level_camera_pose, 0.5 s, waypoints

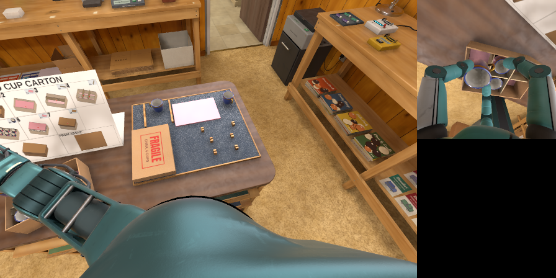R -601 512 199, 1 100 5, 96 -3 28, 58, tips 0 -34 152, 36 21 152, -32 19 154. Base. Camera 658, 0 83 55, 100 0 0
R350628300501600505596497528058t500500500i500500500m500500500 B500500500

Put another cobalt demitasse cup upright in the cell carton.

R350639300501600505596498528044t500505499m506496499
